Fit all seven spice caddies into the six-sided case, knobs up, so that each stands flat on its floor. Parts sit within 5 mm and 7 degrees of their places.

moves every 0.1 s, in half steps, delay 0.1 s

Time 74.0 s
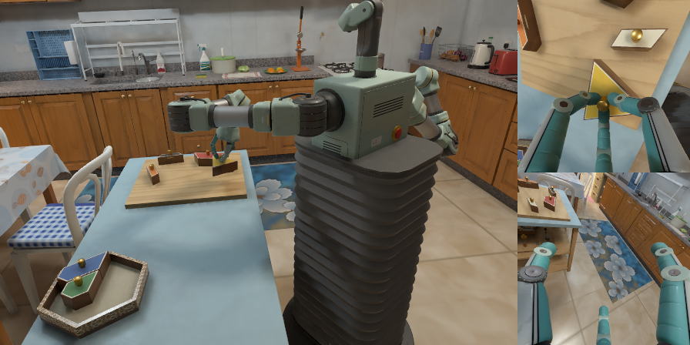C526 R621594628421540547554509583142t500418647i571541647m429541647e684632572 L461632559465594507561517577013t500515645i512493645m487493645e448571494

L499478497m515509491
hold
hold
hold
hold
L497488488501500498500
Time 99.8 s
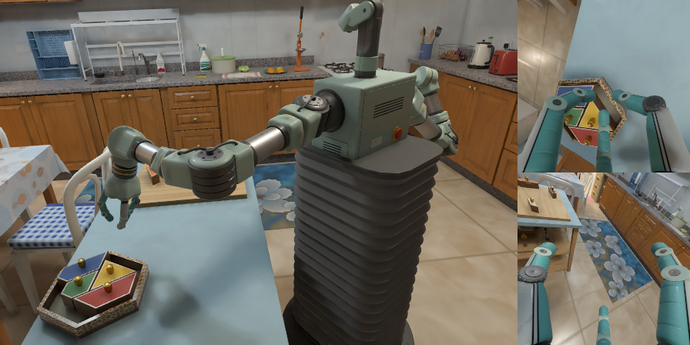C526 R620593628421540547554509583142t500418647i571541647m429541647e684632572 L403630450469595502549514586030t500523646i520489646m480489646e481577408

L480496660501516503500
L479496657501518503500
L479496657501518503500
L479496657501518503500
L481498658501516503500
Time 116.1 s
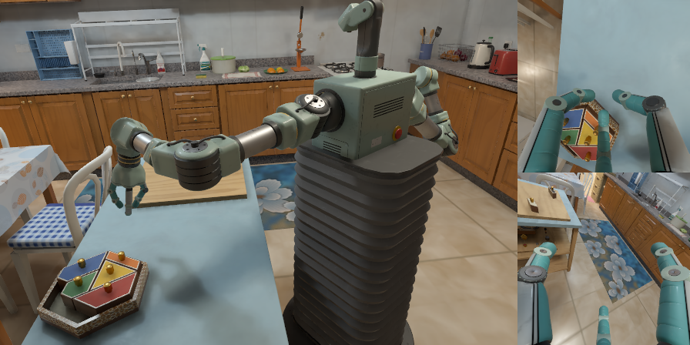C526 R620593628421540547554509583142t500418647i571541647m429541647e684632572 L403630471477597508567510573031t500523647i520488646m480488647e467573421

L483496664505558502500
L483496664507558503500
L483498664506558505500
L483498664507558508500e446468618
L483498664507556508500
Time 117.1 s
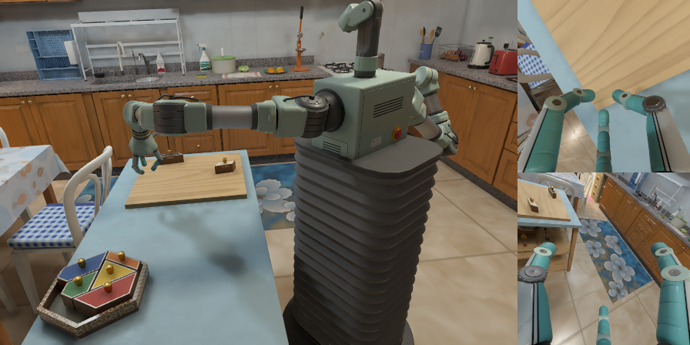C526 R620593628421540547554509583142t500418647i571541647m429541647e684632572 L395630540486594532599514503031t500523647i520488646m480488647e447563471

L491514593505526509500
L495516559504516506500
L499512530503508503500
L500506513
hold
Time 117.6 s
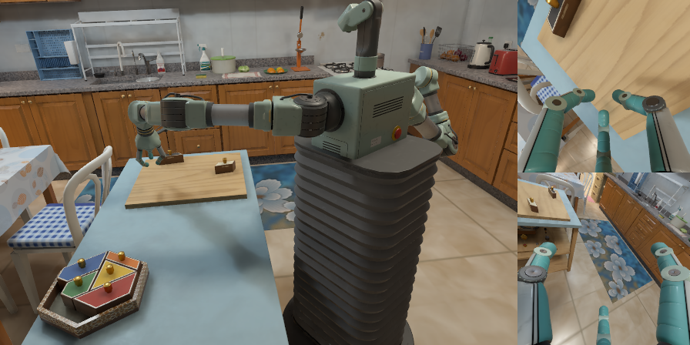C526 R621594628421540547554509583142t500418647i571541647m429541647e684632572 L393633557487592536598518488031t500523647i520488646m480488647e446566483

hold
hold
B501500500
B507496497
B519490491
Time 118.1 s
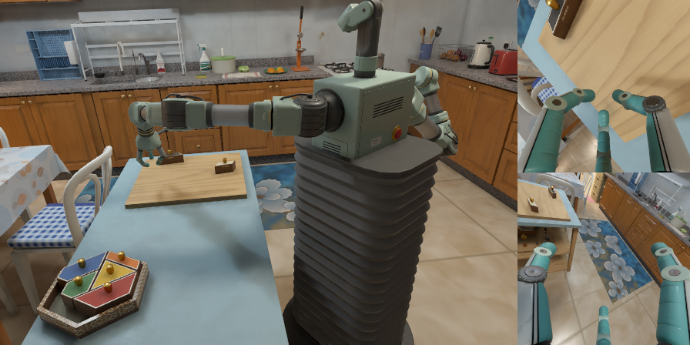C526 R621593628421540547554509583142t500418647i571541647m429541647e684632572 L393634558487592537597519488031t500523647i520488646m480488647e446567484

B531482485
B541477480
B547473477
B549473477
B544475479
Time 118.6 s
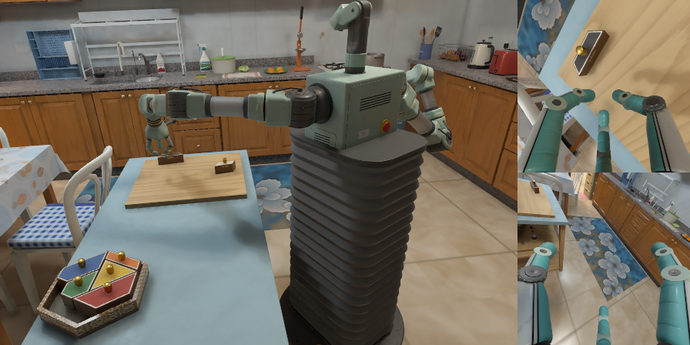C526 R625594648425540552560509580142t500418647i571541647m429541647e685632585 L393634592489592537597519482031t500523647i520488646m480488647e442567511

B535480483
B524487488
L502492486
hold
hold
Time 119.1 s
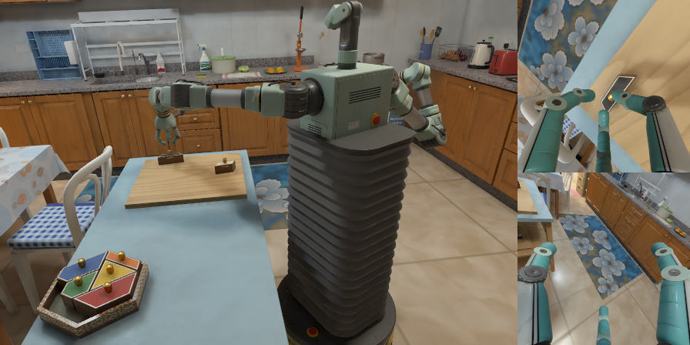C526 R628594661427540555563509577142t500418647i571541647m429541647e686632597 L394634616491592537596519478031t500523647i520488646m480488647e439566535

hold
hold
hold
hold
hold
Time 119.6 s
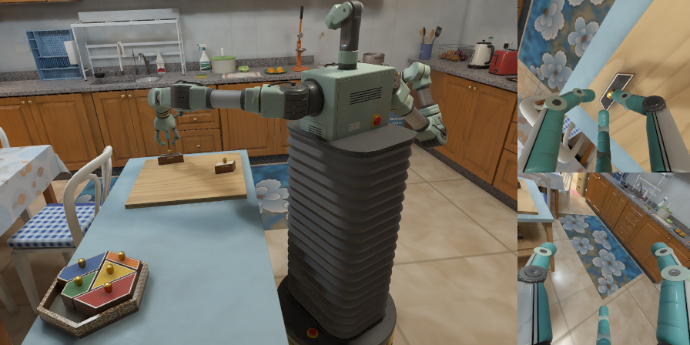C526 R628594660427540555563509577142t500418647i571541647m429541647e686632598 L394634615491592537596519478031t500523647i520488646m480488647e440567536

hold
hold
hold
hold
hold
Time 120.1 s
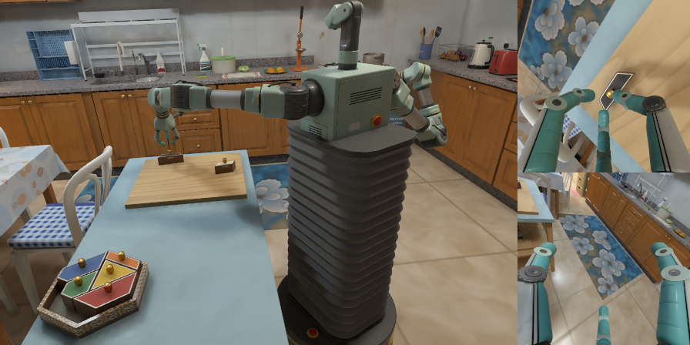C526 R628593660427540555563509577142t500418647i571541647m429541647e686632597 L394634614491592538596519478031t500523647i520488646m480488647e439567535

L501506498
L502514496
L501530494
L500542496
L500552496
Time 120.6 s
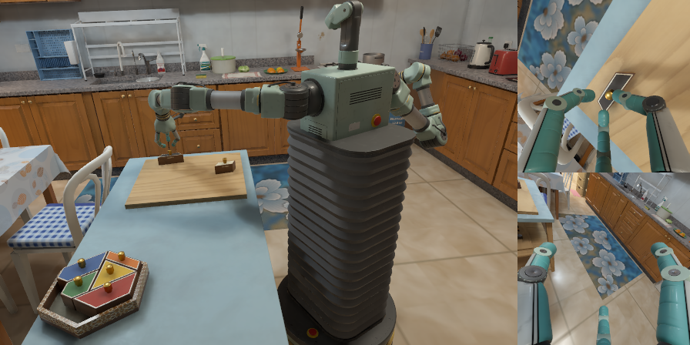C526 R628593660427540555563509577142t500418647i571541647m429541647e686632597 L394637614491592538596519478031t500523647i520488646m480488647e439568536

L501552498t500496500i497502500m503502500
L501546498t500488500i490506500m510506500
L502534496501500503500i490506500m510506500
L501518498t500497499i496502499m504502499
Lt500495496i491505494m508505495
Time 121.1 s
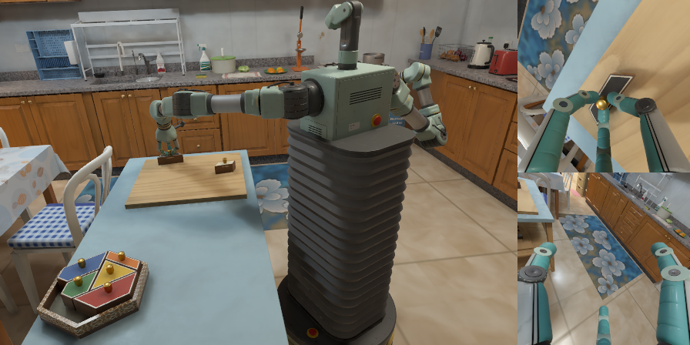C526 R628593660427540555563509577142t500418647i571541647m429541647e686632597 L393647614490592538596519478015t500514647i515492648m486492647e440574537

Lt500490493i484509489m514509490
Lt500487493i481511488m517510489
Li483510489m516510490
hold
L503492497
L503482499
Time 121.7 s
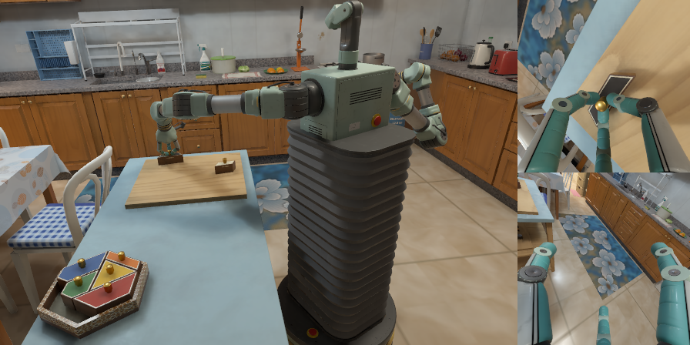C526 R628594660427540555563509577142t500418647i571541647m429541647e686632597 L393648614490592538595520478013t500513645i513492646m488492645e440574537

L503460499
L501438498500500500500t500493497i489506495m510506495
L502420496
L502414496t500491496i488506494m511507494
L503424499t500490495i486508492m513508492
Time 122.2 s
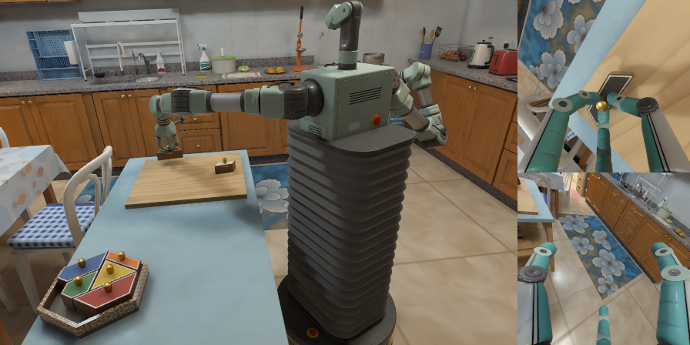C526 R628593660427540555563509577142t500418647i571541647m429541647e686632597 L393640614490592538596520478013t500514645i513493646m487493646e439570535

L503442499t500488494i484509491m515509491
L503464499t500487494i484509490m516509490
L501480498
hold
hold
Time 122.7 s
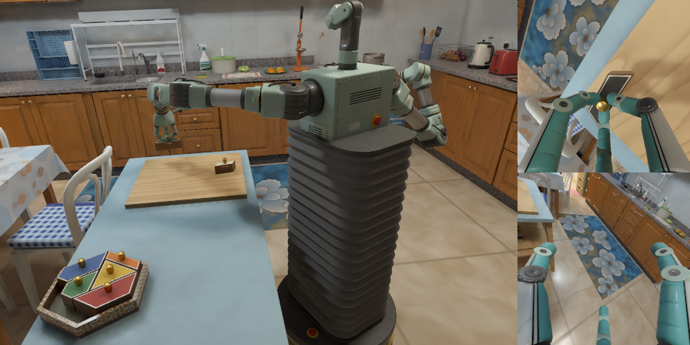C526 R628594660427540555563509577142t500418647i571541647m429541647e686632597 L394629614490592538596520478013t500514646i512493645m487493646e439565534

L503494499
hold
hold
hold
B499500500
B494503500
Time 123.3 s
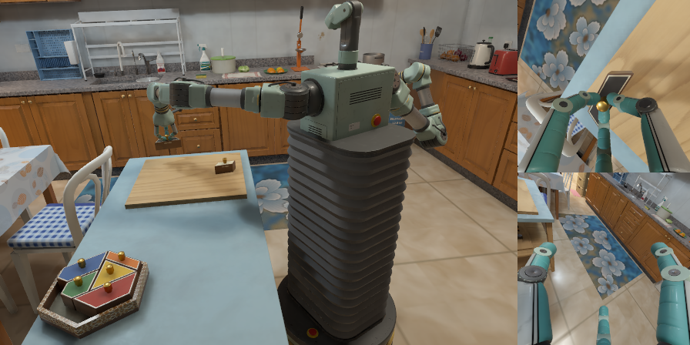C526 R628593660427540555563509577142t500418647i571541647m429541647e686632597 L393629614490592538596519478013t500514646i512493645m487493646e439564534

B483508500
B471515500
Li485510491 B459520500
B451524500
B445527501
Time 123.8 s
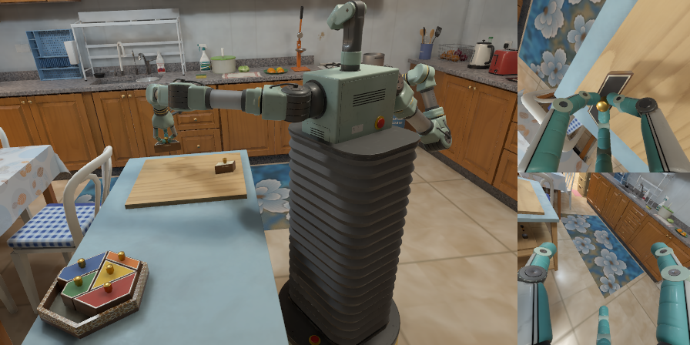C526 R630594649427540555563509577142t500418647i571541647m429541647e687632585 L395629603490592537596519478013t500514646i512493645m487493646e441564521

B442529501
B442528500
B446526500
B452524500
B460520500
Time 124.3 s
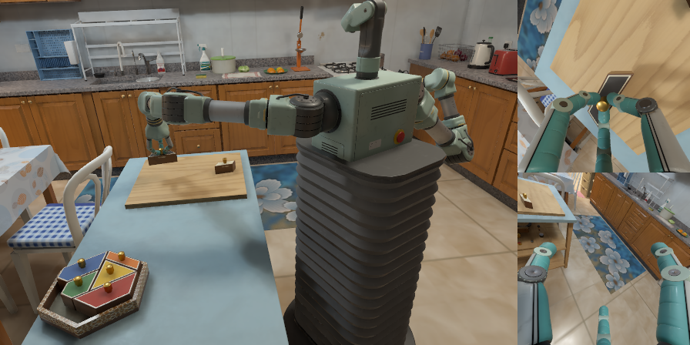C526 R634593615427540555563509577142t500418647i571541647m429541647e691632554 L399629569490592538596519478013t500514646i512493645m487493646e445564490

B471514500
B483508500
hold
hold
hold
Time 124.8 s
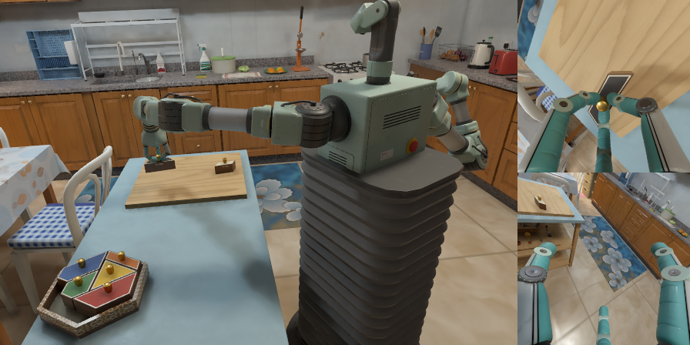C526 R636593600427540555563509577142t500418647i571541647m429541647e693632539 L401628554490592538596520478013t500514646i512493645m487493646e447564476

hold
hold
hold
hold
hold
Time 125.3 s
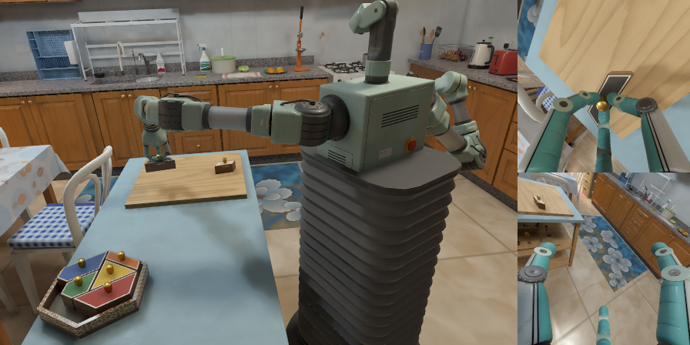C526 R636593601427540555563509577142t500418647i571541647m429541647e693632539 L401628555490592538596520478013t500514646i512493645m487493646e447564475

hold
hold
hold
hold
L501488487500496500500
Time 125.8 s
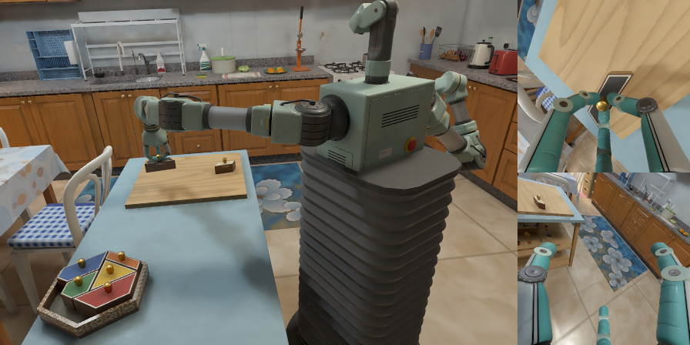C526 R635593602427540555563509577142t500418647i571541647m429541647e693632539 L401629555490592538596519478013t500514646i512493645m487493646e447564476

L501480474498490499500
L500476447496480498500
L500476419495472498500
L498480385494460495500
L497484362492450494500
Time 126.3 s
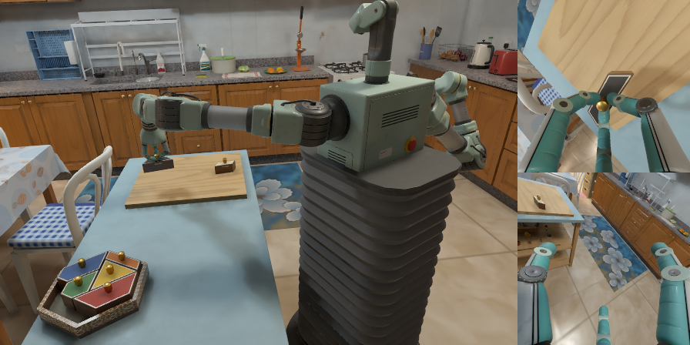C526 R636594602427540555563509577142t500418647i571541647m429541647e693632539 L401625546487593534598518489013t500514646i512493645m487493646e446561464

L496490349493442492500t500487493i486510491m516510490
L498492345491440491500
L496496344493436492500
L496496344493434492500
L496496344496432494500
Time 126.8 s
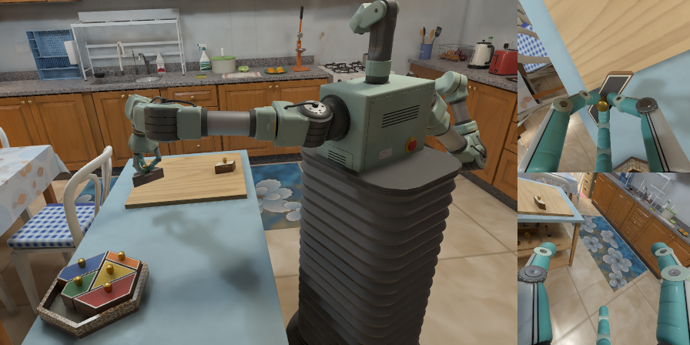C526 R635593601427540555563509577142t500418647i571541647m429541647e693632539 L399624518480595523596514525013t500514646i513493645m487493645e448561445

L496496344497430497500
L496496344498428499500
L496496344500428500500
L496496344500428500500
L496498344500428500500
